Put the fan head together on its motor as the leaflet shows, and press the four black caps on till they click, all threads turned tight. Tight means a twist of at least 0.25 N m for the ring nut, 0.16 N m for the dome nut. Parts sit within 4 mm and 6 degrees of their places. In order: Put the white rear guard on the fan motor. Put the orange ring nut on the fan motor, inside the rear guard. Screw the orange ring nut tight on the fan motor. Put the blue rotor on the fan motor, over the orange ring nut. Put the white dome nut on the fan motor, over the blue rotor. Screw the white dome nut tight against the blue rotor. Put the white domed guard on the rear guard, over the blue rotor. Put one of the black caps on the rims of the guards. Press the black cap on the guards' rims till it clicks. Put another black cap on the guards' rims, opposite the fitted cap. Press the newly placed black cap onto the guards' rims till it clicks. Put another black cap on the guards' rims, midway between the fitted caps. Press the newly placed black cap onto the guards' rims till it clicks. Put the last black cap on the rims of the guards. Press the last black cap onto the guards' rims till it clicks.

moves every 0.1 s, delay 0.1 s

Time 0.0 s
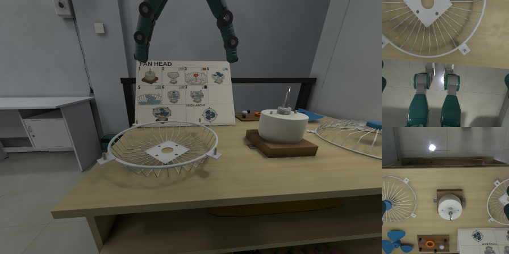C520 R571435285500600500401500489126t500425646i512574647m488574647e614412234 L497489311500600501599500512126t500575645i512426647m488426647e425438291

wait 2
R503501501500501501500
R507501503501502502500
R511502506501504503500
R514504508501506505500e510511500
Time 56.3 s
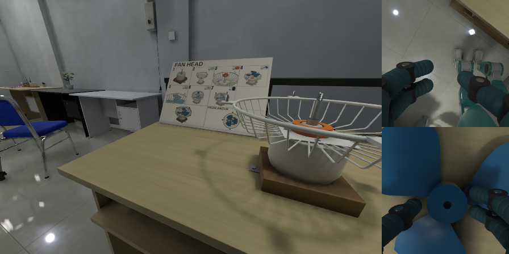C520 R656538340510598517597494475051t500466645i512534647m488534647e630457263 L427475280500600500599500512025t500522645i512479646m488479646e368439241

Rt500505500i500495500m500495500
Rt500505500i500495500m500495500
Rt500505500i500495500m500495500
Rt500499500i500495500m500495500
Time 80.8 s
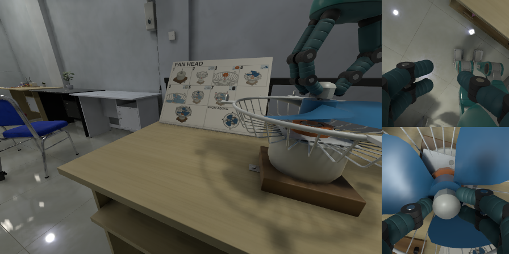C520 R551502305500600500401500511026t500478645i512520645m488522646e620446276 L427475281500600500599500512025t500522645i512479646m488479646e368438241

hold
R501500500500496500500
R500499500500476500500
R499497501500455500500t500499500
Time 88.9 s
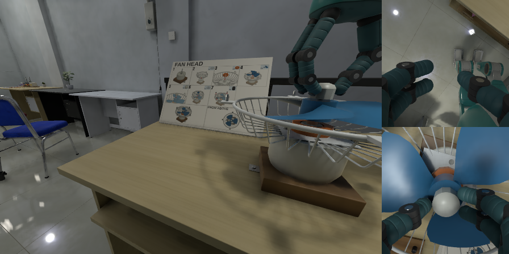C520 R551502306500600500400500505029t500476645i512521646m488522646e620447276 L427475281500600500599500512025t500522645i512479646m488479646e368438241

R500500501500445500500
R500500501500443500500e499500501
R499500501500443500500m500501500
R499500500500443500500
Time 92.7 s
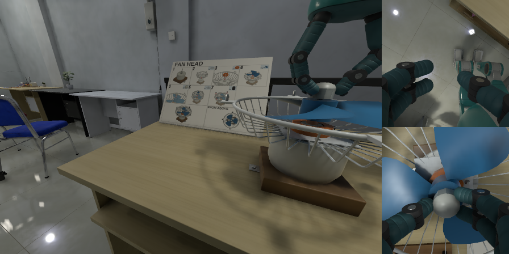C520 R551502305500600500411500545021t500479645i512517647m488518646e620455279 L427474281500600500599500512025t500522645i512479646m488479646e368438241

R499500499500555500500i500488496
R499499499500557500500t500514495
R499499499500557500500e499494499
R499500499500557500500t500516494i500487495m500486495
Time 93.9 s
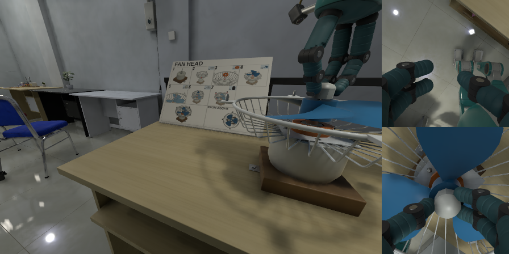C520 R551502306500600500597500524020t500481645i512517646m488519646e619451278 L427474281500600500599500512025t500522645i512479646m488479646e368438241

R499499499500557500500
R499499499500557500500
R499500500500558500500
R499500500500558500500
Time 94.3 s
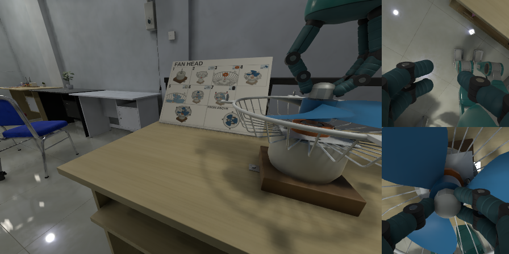C520 R551502306501600500582500443020t500481645i512517646m488519646e619450278 L427474281500600500599500512025t500522645i512479646m488479646e368438241

R499499500500557500500
R499499500500557500500e501495498
R499500500501557500500
R499500500501557500500
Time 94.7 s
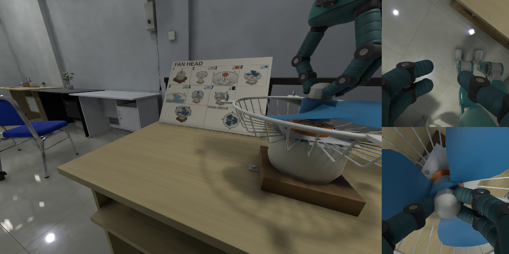C520 R551502306501600499511499401020t500481645i512517646m488519646e619449278 L427474281500600500599500512025t500522645i512479646m488479646e368438241

R499499500500558501500
R499499500500558501500
R499500500500558500500e500494498
R499500500501558500500
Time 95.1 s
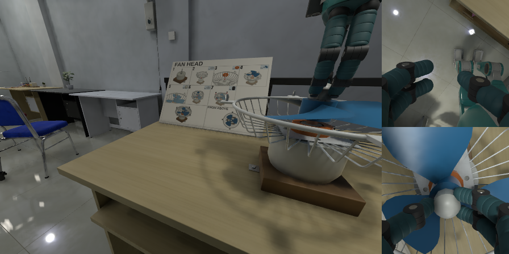C520 R552502306500600499432499426020t500481645i512517646m488518646e620448277 L427474281500600500599500512025t500522645i512479646m488479646e368438241

R499499500501557500500
R499499500500553500500
R499500501500534500500
hold
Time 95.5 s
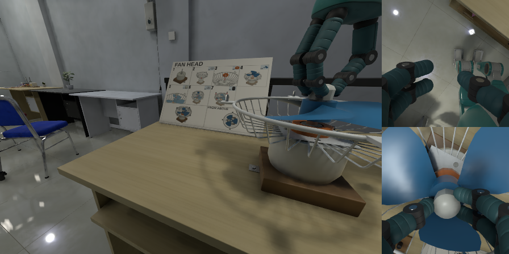C520 R552503305500600500400500500020t500481645i512516646m488518646e620447276 L427475280500600500599500512025t500522645i512479646m488479646e368439241

hold
hold
Rt500510496i500492497m500491497
Rt500499500i500499500m500499500
Rt500499500i500501500m500501500
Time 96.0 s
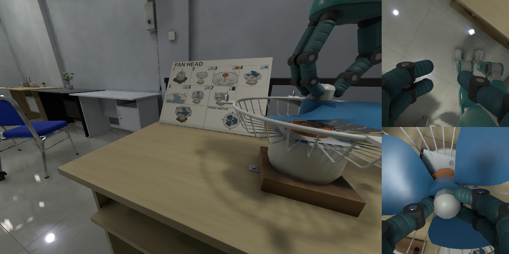C520 R551503305500600500401500511020t500480645i512517646m488518646e620447276 L427475280500600500599500512025t500522645i512479646m488479646e368439241

Rt500498500i500503500m500503500
Rt500497500i500504500m500504500
hold
R500500500
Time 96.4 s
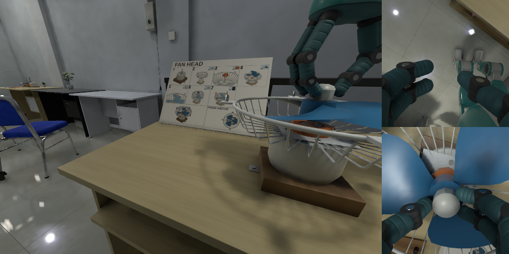C520 R551503306500600500401500511026t500477645i512519647m488521646e620447276 L427475280500600500599500512025t500522645i512479646m488479646e368439241

Ri500503500
R500500500500488500500m500501500
R500500500500465500500
R500500501500449500500
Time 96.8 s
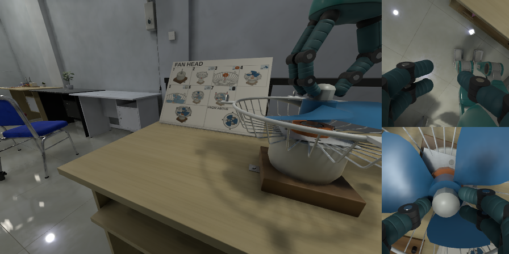C520 R551502306500600500400500504030t500475645i512522647m488523647e620447276 L427475280500600500599500512025t500522645i512479646m488479646e368439241

R500500501500443500500i500501500e498499501
R499500501500442500500
R499499500500443500500
R499500500499443500500
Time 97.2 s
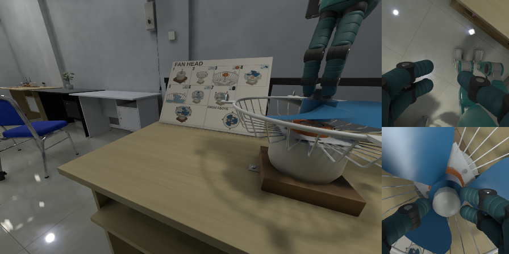C520 R551502306500600500427500431031t500475645i512524647m488523647e620447277 L427475281500600500599500512025t500522645i512479646m488479646e368438241

R499500501500443500500
R499500500500442500500
R499500500500442500500e500501501
R499501499500442500500
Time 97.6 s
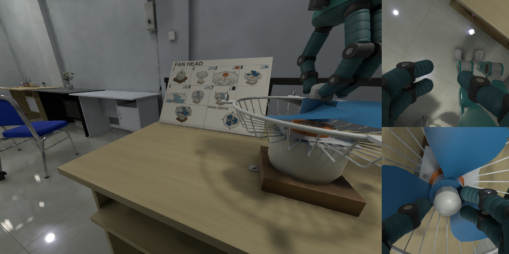C520 R551502306500600500503500400031t500475645i512524647m488523647e619449278 L427474281500600500599500512025t500522645i512479646m488479646e368438241

R499500500500443500500
R499500499500443500500
R500500499500443500500
R500500499500442500500e501500499
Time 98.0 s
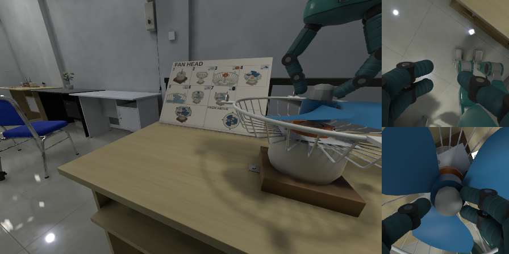C520 R550502306500600500577500436031t500475645i512524647m488524647e619450278 L427475281500600500599500512025t500522645i512479646m488479646e368438241

R500500499500443500500
R500500499500443500500
R500500499500442500500
R500500499500442500500
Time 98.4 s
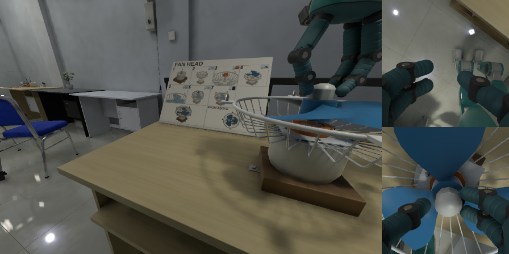C520 R550502305500600501599500516031t500475645i512524647m488524647e619451278 L427475281500600500599500512025t500522645i512479646m488479646e368438241

R500500499500443500500e501500499
R501500499499444500500
R501500500499443500500
R501501500500442500500
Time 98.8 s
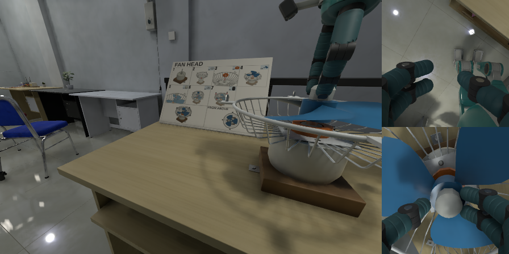C520 R551502305500600500553500585031t500475645i512524647m488524647e620452278 L427475280500600500599500512025t500522645i512479646m488479646e368439241

R501500500500443500500
R501500500500443500500e500499499
R501500501500442500500
R501499501500442500500
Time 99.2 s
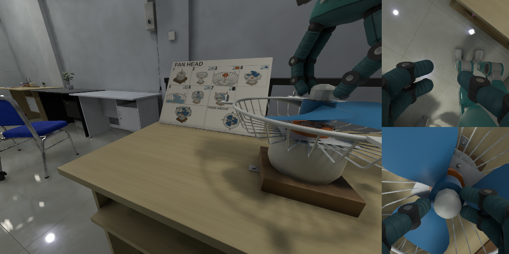C520 R551503305500600500471500596031t500475645i512524647m488524647e620453278 L427475280500600500599500512025t500522645i512479646m488479646e368439241

R501500501500443500500
R501501500500456500500t500505500i500495500m500495500
R500500500500478500500
Ri500495500m500495500
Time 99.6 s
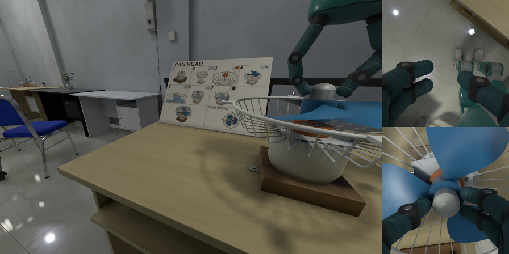C520 R551502305500600500412500548030t500476645i512523647m488523647e620455278 L427475281500600500599500512025t500522645i512479646m488479646e368438241

R500500500499499500500t500499500i500495500m500495500
R500500500i500495500m500500499
R500500500500500500500i500498500
Rt500510497i500495498m500494498
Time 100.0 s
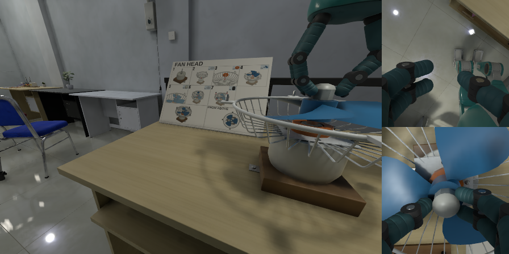C520 R551502305500600500410500543024t500477646i512518647m488519647e620455279 L427475281500600500599500512025t500522645i512479646m488479646e368438241

Rt500517494i500489495m500487496
Rt500514495i500491496m500489497
Rt500513495i500490496m500489496
R500499500500513500500t500514495i500489496m500488496
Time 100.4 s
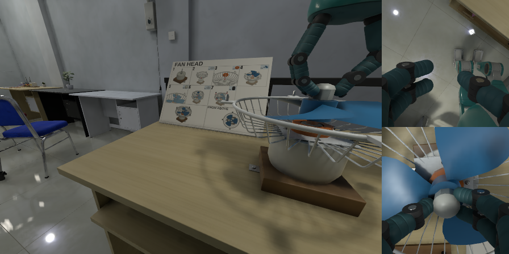C520 R551502305500600500410500543021t500480645i512517646m488518646e620455279 L427475281500600500599500512025t500522645i512479646m488479646e368438241

R500499499500535500500
R499499499500551500500e500493498
R499499499500556500500
R499499499500558500500
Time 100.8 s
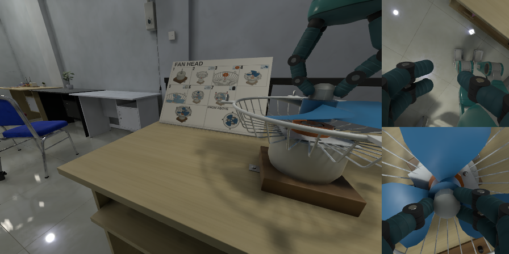C520 R551502305500600500445500583020t500480645i512516646m488518646e620454278 L427475281500600500599500512025t500522645i512479646m488479646e368438241

R499499499500558500500t500515494m500487496
R499499499500557500500t500517493i500487495m500485495
R499499499500557500500t500519492i500485494m500483494
R498499499500557500500t500519492e499495500
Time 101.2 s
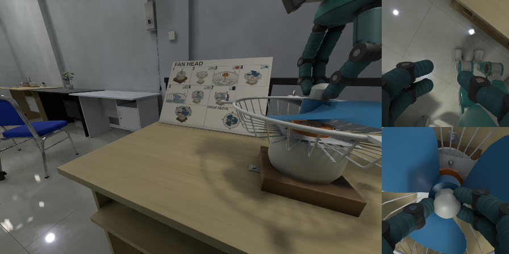C520 R551503305500600501527500596020t500481645i512517646m488519646e620453278 L427475281500600500599500512025t500522645i512479646m488479646e368438241

R498499500500557500500
R499499500500558500500
R499499500500558500500
R499499500500557500500
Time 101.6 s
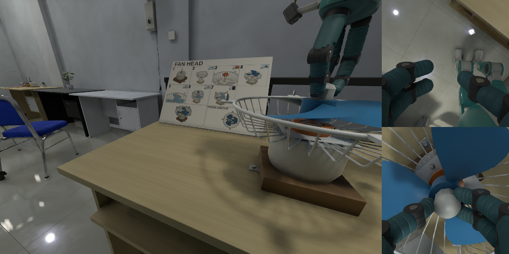C520 R551502306501600501590499543019t500481645i512517646m488518646e619452278 L427474281500600500599500512025t500522645i512479646m488479646e368438241

R499499500500557501500e499495499
R499499500500557501500
R499499500500557500500
R499499500500557500500
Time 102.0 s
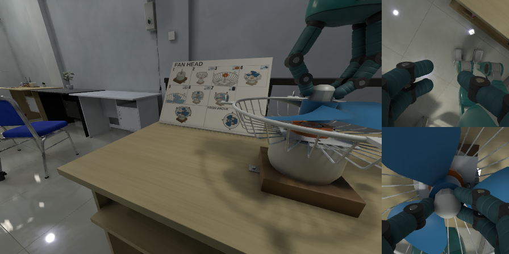C520 R551503306500600500592500461019t500481645i512517646m488518646e619451278 L427475280500600500599500512025t500522645i512479646m488479646e368438241

R499499500500557500500
R499499500500558500500e501495498
R499499500501557500500
R499499500501557500500
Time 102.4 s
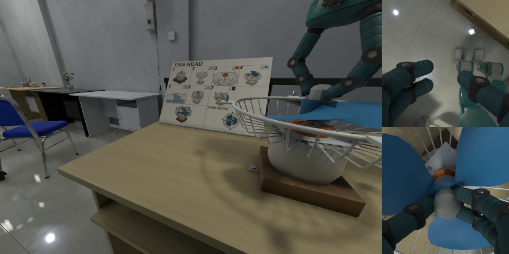C520 R551503306501600499531499405019t500481645i512517646m488518646e619450278 L427475281500600500599500512025t500522645i512479646m488479646e367438241

R499499500500557500500
R499499500500558500500
R499499500501558500500e500495498
R499499500501558500500
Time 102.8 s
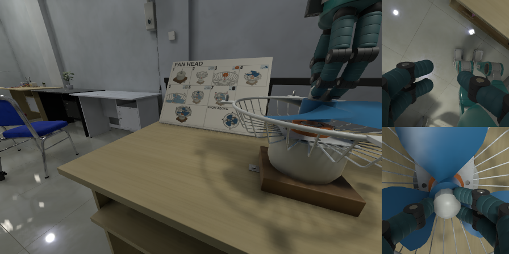C520 R551503306501600499449500414019t500481645i512516646m488518646e619449278 L427475281500600500599500512025t500522645i512479646m488479646e368438241

R499499500501557500500
R499499500500557500500
R500499500500558500500
R500499500500545500500
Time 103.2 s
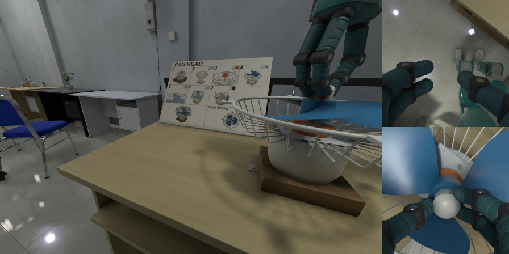C520 R551503305500600499402500481019t500481645i512516646m488518646e620448277 L427474281500600500599500512025t500522645i512479646m488479646e368438241

R499499500501522500500
Rt500517493i500488495m500485494
Rt500513495i500491497m500488496
Rt500515494i500489496m500486495
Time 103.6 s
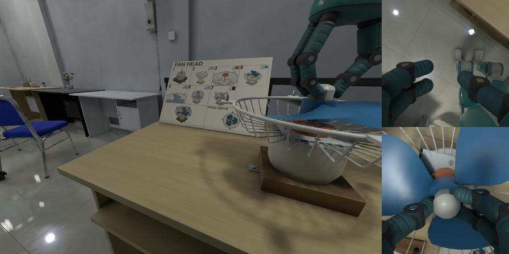C520 R551503305500600500401500511019t500480645i512516646m488518646e620447276 L427474281500600500599500512025t500522645i512479646m488479646e368438241

Rt500508497i500494498m500493498
Rt500501500i500499500m500500501
Rt500499500i500502500m500502500
Rt500498500i500503500m500503500
Rt500497499i500504499m500504499
Ri500503500
Ri500502500m500502500
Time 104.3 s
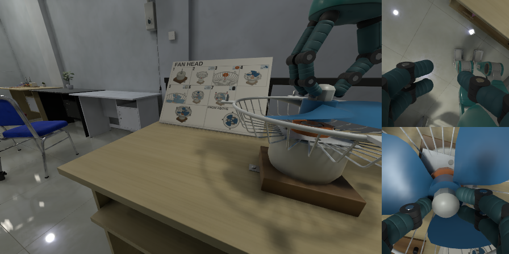C520 R551503305500600500401500511027t500477645i512520646m488521646e620447276 L427475281500600500599500512025t500522645i512479646m488479646e368438241

Ri500503500
R501500500500487500500i500503500m500501500e501497498
R501500501500463500500m500501500
R500500501500446500500t500499501
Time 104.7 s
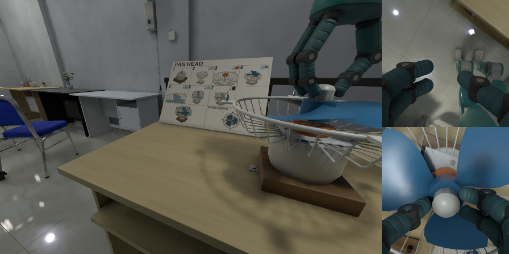C520 R551503306500600500400500496030t500476645i512523646m488523646e620447276 L427475281500600500599500512025t500522645i512479646m488479646e368439241

R499501501499441500500
R499500501500440500500
R499500500500440500500e499499501
R499500500500440500500
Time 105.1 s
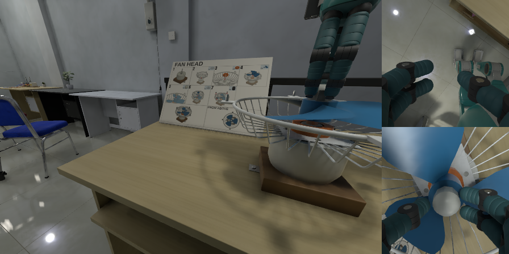C520 R551503306500600500438500421032t500475646i512524646m488523646e620449277 L427475281500600500599500512025t500522645i512479646m488479646e368438241

R499499500500440500500
R499500500500453500500t500505500i500496501m500496501
R500500500500477500500
Rt500506500i500496500m500496500
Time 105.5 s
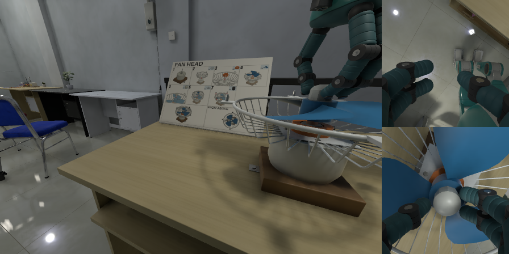C520 R551503306500600500508500400028t500477646i512522647m488522647e619449278 L427475281500600500599500512025t500522645i512479646m488479646e368438241

Rt500506500i500494500m500494500
Rt500501500i500499500m500494500
Rt500505498i500496499m500496499
Rt500513494i500490496m500491496
Rt500517493i500487495m500489495
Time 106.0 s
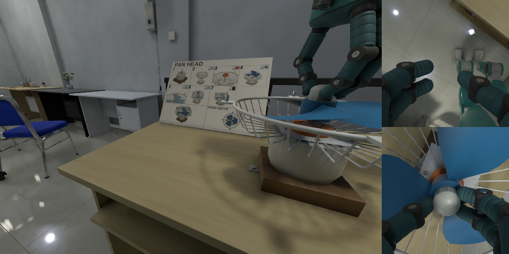C520 R551503306500600500510500400023t500480646i512520647m488519647e619449278 L427475281500600500599500512025t500522645i512479646m488479646e368439241

R500500500500513500500i500488496
R500500500500537500500i500488496m500488496
R501500500500554500500
R501499499500559500500e499495498
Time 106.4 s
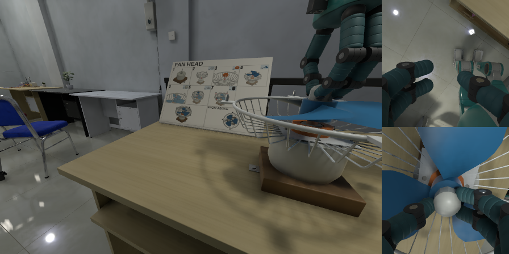C520 R551503306500600500474500403020t500481645i512519646m488518646e619449278 L427475281500600500599500512025t500522645i512479646m488479646e368438241

R501499499500559499500
R501500499500560499500
R500500498500560500500t500518493i500487496m500487496
R500499498500561500500t500519492i500486495m500486495
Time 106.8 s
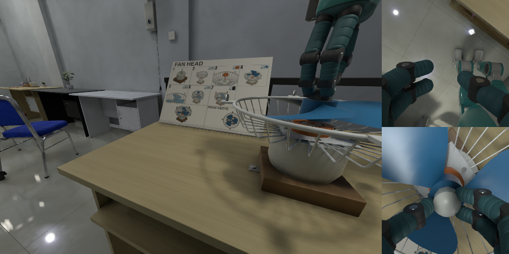C520 R551503306500600500409500458020t500481645i512518646m488518646e620448277 L427474281500600500599500512025t500522645i512479646m488479646e368438241

R500499498500547500500t500521491i500485495m500486495
R500499499501524500500t500522490m500485494e501495497
Ri500487495
hold
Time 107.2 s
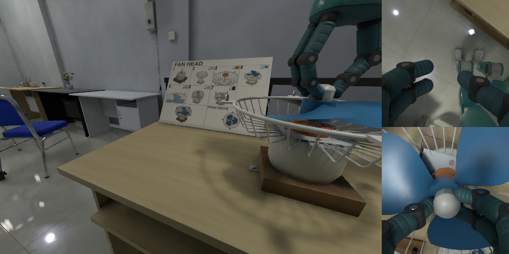C520 R552503305500600500401499511019t500481645i512516646m488517646e620447276 L427474281500600500599500512025t500522645i512479646m488479646e368438241

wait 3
R499498500
hold
hold
Rt500511496i500493498m500492498
Rt500501500i500499500m500499500
Rt500499500i500502500m500501500
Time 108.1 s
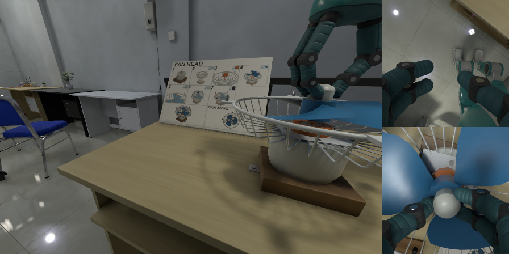C520 R551503305499600500401499510019t500481645i512516646m488518646e620446276 L427474281500600500599500512025t500522645i512479646m488479646e368438241

Rt500498500i500503500m500503500
Rt500497499i500504499m500504499
R500499500t500497499i500504500
Ri500503500m500503500
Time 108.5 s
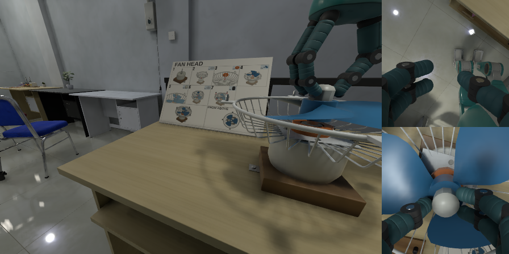C520 R551503305500600500401500511027t500477646i512520646m488521646e620446276 L427475281500600500599500512025t500522645i512479646m488479646e368438241

hold
Ri500502500
Rm500501500
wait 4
R500501500
hold
hold
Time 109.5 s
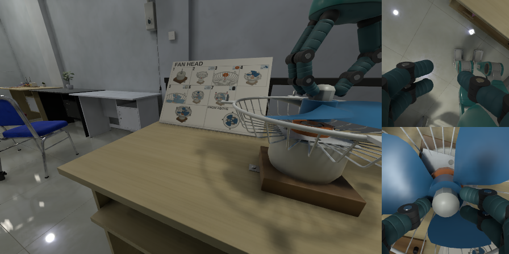C520 R551503305500600500401500511031t500475645i512523646m488524646e620446276 L427475281500600500599500512025t500522645i512479646m488479646e368438241

hold
R500492500t500491500i500510500m500509500
R502484502500499500500t500484500i500517500m500516500
R511477512500494500500m500515500
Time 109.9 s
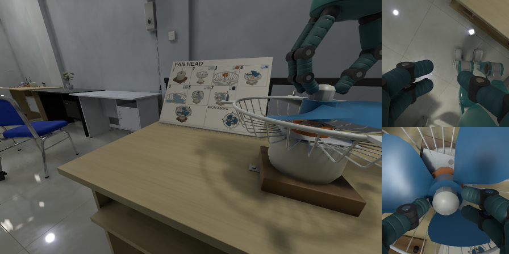C520 R551500306500600500401500511039t500471645i512528646m488527646e620446276 L427475281500600500599500512025t500522645i512479646m488479646e368438241

R522476523499487500500t500491500
R533485534499482500500i500504500
R540498540500480500500
R542506543500480500500
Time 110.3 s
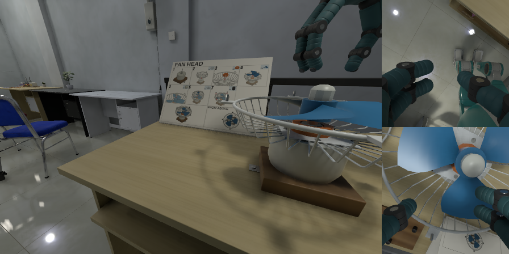C520 R562493317499600499400499491063t500460645i512540646m488539646e621445274 L427475281500600500599500512025t500522645i512479646m488479646e368438241

R542509544501479499500
R541512543501479499500
R541515542500479499500
R541518542500479499500
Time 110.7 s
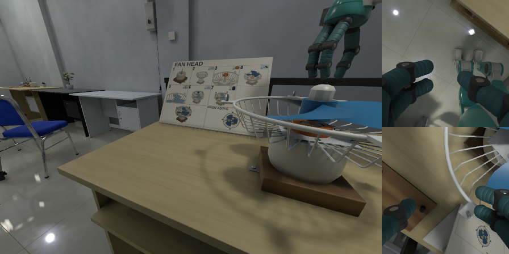C520 R580497335499600499408499461064t500459645i512540646m488540646e622448274 L427475281500600500599500512025t500522645i512479646m488479646e368438241

R540521541501479500500e491507515
R535525537501480500500e491509514
R529527532501482499500
R518526520501488499500
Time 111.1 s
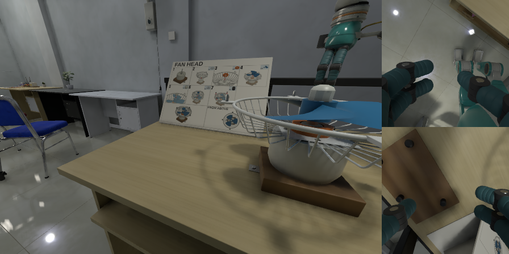C520 R597506351499600499423499436064t500459645i512540646m488540646e618452280 L427475280500600500599500512025t500522645i512479646m488479646e368439241

R506521508
R500512501
hold
hold
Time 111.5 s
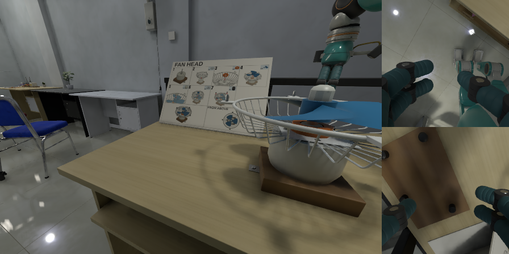C520 R600514355500600499428500430064t500459645i512540646m488540646e617456283 L427475280500600500599500512025t500522645i512479646m488479646e368439241

R500500501
hold
R500500500500499500500
hold
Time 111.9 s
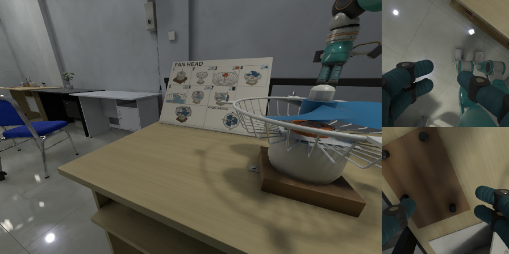C520 R600514355500600500428500430064t500459645i512540646m488540646e617456283 L427475280500600500599500512025t500522645i512479646m488479646e368439241

hold
B499501499
B493504491
B482511476
B469518460
